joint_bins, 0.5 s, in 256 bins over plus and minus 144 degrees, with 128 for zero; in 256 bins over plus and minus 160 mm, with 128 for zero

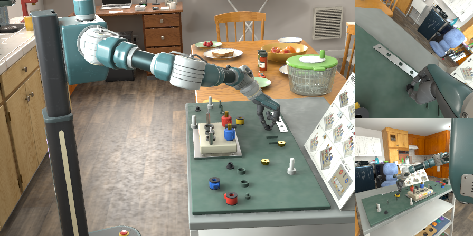R joints 78 53 -97 87 47 -55 70, 642 -283 833, 0 0 -100, 95 -31 0, 1, tips 15 35 124, 16 60 125, 6 43 72, -10 40 64, -21 39 57. Torso joints 677. Base. Camera -216 -1800 1548, 29 88 -36, 94 -33 -5

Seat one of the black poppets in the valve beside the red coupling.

133 132 129 135 132 123 125 0 128 128 128 128 128 128 128 128 125 128 128 124 128 128 126 129 128 128 128
